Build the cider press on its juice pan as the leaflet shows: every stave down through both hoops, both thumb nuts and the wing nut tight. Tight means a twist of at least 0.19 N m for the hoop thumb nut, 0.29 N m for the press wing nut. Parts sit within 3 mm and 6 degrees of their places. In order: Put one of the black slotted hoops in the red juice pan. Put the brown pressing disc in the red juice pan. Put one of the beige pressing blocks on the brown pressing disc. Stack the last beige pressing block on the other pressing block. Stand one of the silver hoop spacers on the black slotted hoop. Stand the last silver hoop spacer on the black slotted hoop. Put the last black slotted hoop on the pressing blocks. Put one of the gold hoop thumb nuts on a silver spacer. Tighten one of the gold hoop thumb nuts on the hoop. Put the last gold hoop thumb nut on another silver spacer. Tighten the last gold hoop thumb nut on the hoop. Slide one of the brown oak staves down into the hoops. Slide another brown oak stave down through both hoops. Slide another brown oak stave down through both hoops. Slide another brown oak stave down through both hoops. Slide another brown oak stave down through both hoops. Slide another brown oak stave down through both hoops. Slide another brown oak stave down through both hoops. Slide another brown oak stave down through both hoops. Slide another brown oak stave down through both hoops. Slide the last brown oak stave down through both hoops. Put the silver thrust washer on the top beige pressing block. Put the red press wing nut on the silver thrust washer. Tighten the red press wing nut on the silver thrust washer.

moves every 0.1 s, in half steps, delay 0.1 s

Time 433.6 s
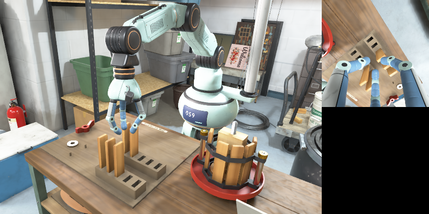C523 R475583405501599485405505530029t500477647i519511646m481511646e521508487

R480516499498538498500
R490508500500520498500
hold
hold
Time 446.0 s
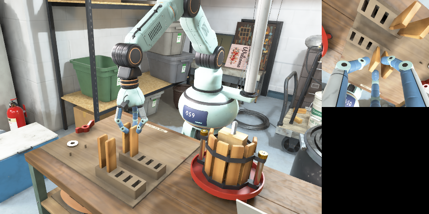C523 R479597432507600495418508557029t500478647i519511647m480512647e521496498

Rt500505500i495497500m504498500
Rt500505500i495497500m504497500
Rt500505500i495497500m504497500
Rt500501500i499499500m504497500
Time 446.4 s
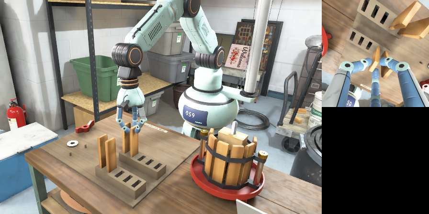C523 R479597432507600495418508557019t500483647i514509647m484509647e521496498

Rt500503498i496497497m504498498
Rt500509495i489493493m510494494
Rt500515492i483489489m515490490
Rt500516492i485489490m514490491
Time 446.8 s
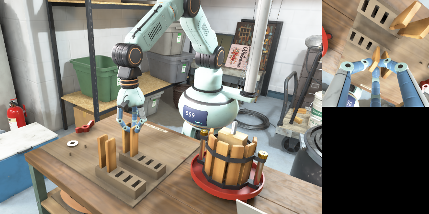C523 R479597432507600495418508557011t500484646i509507645m490508645e521496498

Rt500515493i488490491m511491492
Ri490490492
hold
Ri490489492
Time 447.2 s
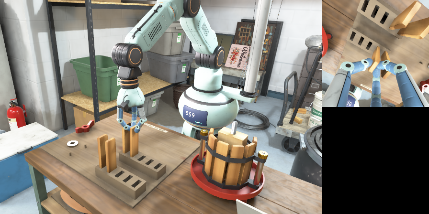C523 R479597432507600495418508557007t500485646i505507643m493507643e521496498

hold
R500496500
R500478500
R500456500
R502436500500498500500
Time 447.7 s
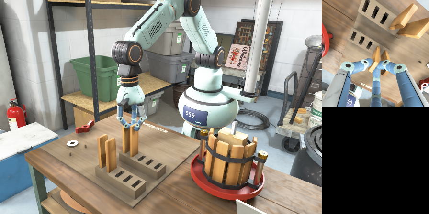C523 R479592432507600495418508557007t500484646i505507643m493507643e522494499

R506428500500492500500
R522426499500468500500
R542430502500442498500t500515492m509490493
R556436503500422498500
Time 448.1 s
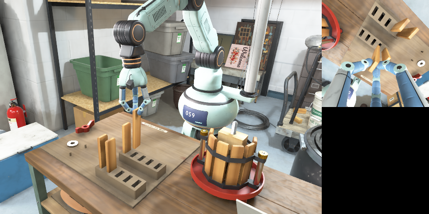C523 R484576433508600496407508536007t500484646i505507643m493507643e527488503

R562440503500414498500
R564442503498410498500
R566444503496408496500
R566450503494410496500
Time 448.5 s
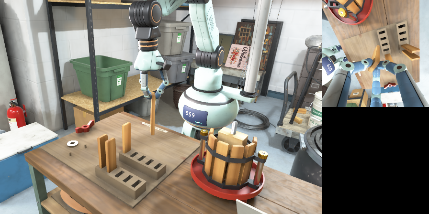C523 R497565434509600500403509478007t500485646i505507643m493507643e533483505

R564454501494408496500
R564460501492410496500i491488492
R566464501488410495500
R566470503486408495500
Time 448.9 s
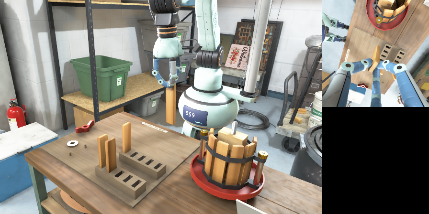C523 R513554434511599501447506415007t500485646i505507643m493507643e542476511

R564474503486408497500
R564478501484410499500
R566482499482410501500
R568496497482418503500
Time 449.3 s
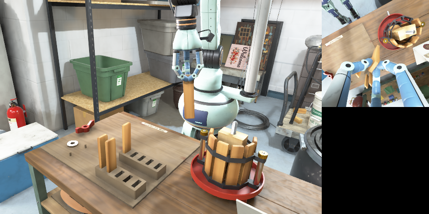C523 R525550435511599497505497400007t500485646i505507643m493507643e547472516

R570510493482430503500m508490493
R565528489482452503500
R557540487484470503500
R543538488488486503500
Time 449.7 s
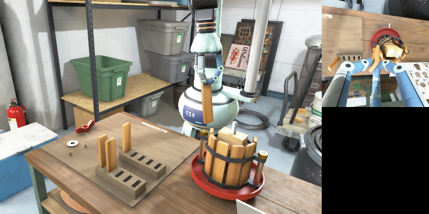C523 R541555433511599488551484415007t500485646i505507643m493507643e554469522

R528530491490494502500
R514518497
hold
Ri492487493m508489494
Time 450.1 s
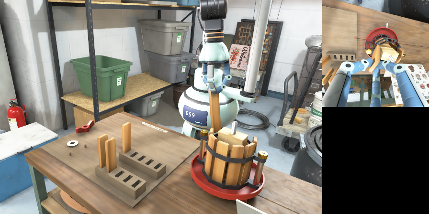C523 R546559432510598484553481418007t500485646i505507643m493507643e555469522

hold
R498500498
R498510496500498500500
R498520494498496502500
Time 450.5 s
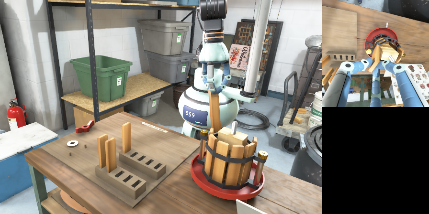C523 R545559431510598484553481418007t500484646i505507644m493507643e555469522

R498522494
R500518498
R502512500
hold
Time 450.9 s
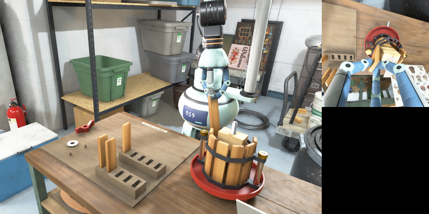C523 R545564430510598483555480419007t500484646i505507644m493507643e554470520

R500500500
hold
R500500498
R507502488
R515504477
R517508471
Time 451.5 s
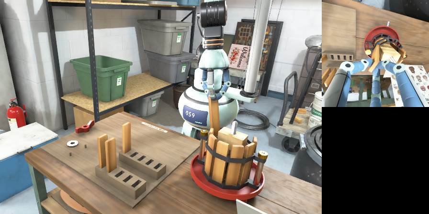C523 R546564429510598483555480419007t500484646i505507644m493507643e554470518

R517514471
R513532479
R507546486
R504560492498500498500
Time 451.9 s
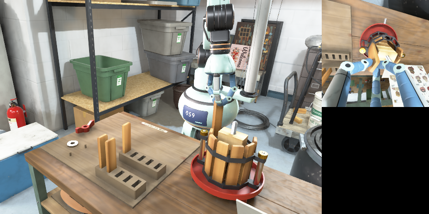C523 R549567424510598484555481418007t500485646i506507644m493507644e555472513

R504562494t500514493i489490491m510491492
R502558496
R502544496
R502524498
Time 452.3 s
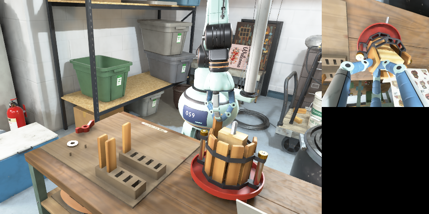C523 R550581423510598484555481418008t500485645i505508644m493508644e554476507

R502508500
hold
hold
R500510498498500500500
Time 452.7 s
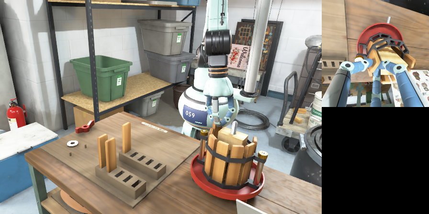C523 R550583423510598483554480418008t500485645i505508644m493508644e554477506

R500520498
R500524498
R500520498
R500512500
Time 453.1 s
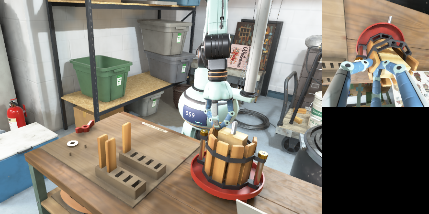C523 R550587423510598483555480419008t500485645i505508644m493508644e553478504

hold
hold
hold
R502500496t500512495i491491492m508491493
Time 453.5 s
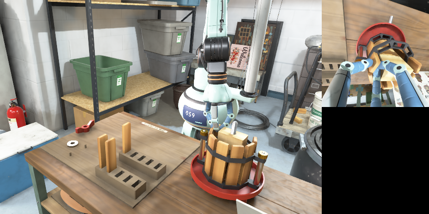C523 R550588423510598483555480419008t500485645i505508644m493508644e553478504

R502500494t500504498i499496497m500496498
Rt500496500i510502501m491501501
Rt500493501i513504503m488503503
R502502498t500494501i514504503m487503503
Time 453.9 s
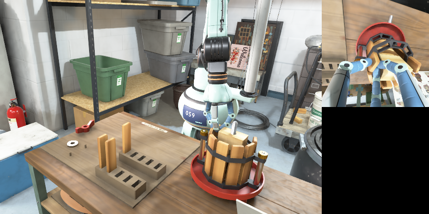C523 R550588422510598483554480419014t500482646i510509644m489508644e553478504

Rt500495501i512503502m493503502
Rt500498500i507502501
Rt500501500i501500500m500501500
R500496500t500501500i497500500m501500500
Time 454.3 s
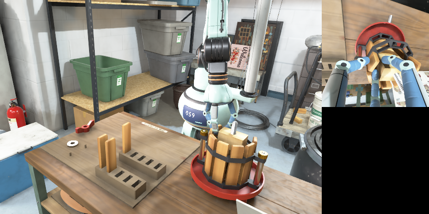C523 R551589422510598482554480419032t500477646i523512647m480512647e553478504

R498478500500502500500i497499500
R494454500502504500500
R478432499502516498500
R458422496502530496500
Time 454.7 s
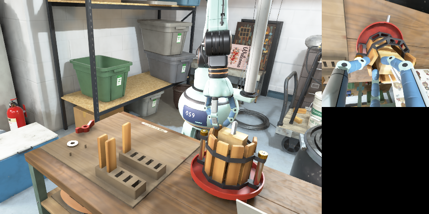C523 R548579422510598483550480416029t500477647i520511647m481511647e553476508

R426430494506554492500
R398448491508576490500
R380468490509590488500
R376484490509594488500
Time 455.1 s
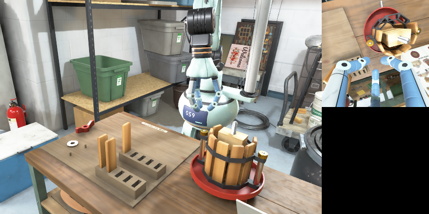C523 R528567420508598483498483401029t500477647i520511647m481511647e547476509

R380498490507594488500
R384506490506596490500
R390512489506594490500
R395520487504596490500
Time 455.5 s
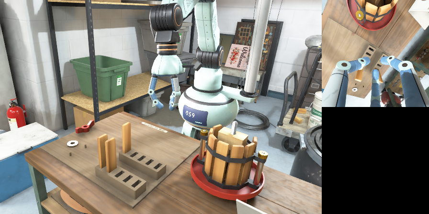C523 R505567418506598484439490421029t500477647i520511647m481511647e539481504

R399530485502596490500
R407536483502594490500
R413544484502596490500
R417550484502596492500
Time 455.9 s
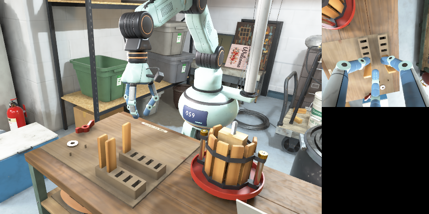C523 R483574414503599484402500482029t500477647i520511647m481511647e528492497

R421552482500590492500
R429548483498582492500
R447536487498562494500
R464524492500542498500
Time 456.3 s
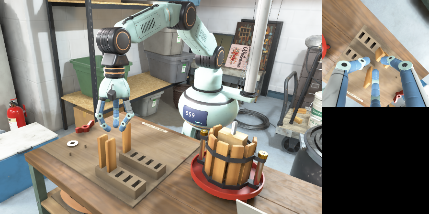C523 R465585410500599484414508550029t500477647i520511647m481511647e516510490

R484510495500520500500
R496504498
hold
hold
R502520502498500500500t500496500i504502500m496502500
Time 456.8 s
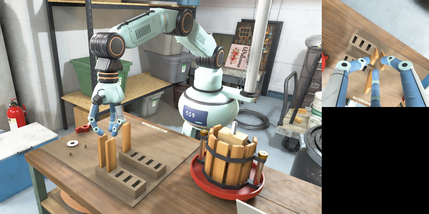C523 R463587410499599484418508557029t500477647i520511647m481511647e515512489

R502542502
R500546502i503502500
R500538500
R500522500
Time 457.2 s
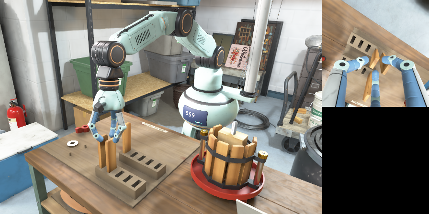C523 R463594410499599484419509557037t500474647i523513647m477513647e514513488

R502508500
hold
hold
Rt500505500i495497500m504497500
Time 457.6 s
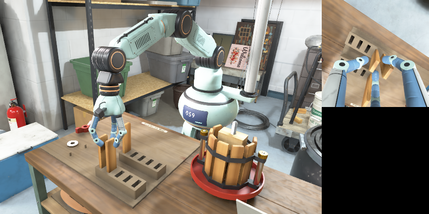C523 R463597410499599483418509557037t500473647i523513647m477513647e514514488

hold
Rt500505500i495497500m505497500
Rt500505500i495497500m505498500
Rt500505500i495497500m505498500
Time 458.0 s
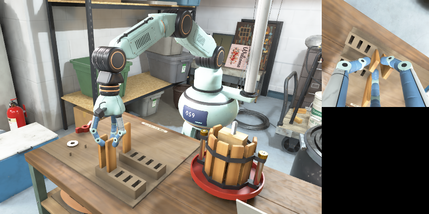C523 R463597410499599483418509557027t500479647i518510647m481511647e514514488

Rt500505500i495497500m505497500
Rt500505500i495497500m505497500
Rt500500499i499500500m505497500
Rt500499499i500500499m505496499
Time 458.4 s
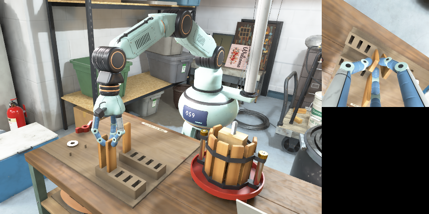C523 R463596410499599483418509557017t500483647i514508648m486509647e514514488

Rm506496499
Rm505496499
Rt500506498i493495497m506496497
Rt500513495i486491493m511492492
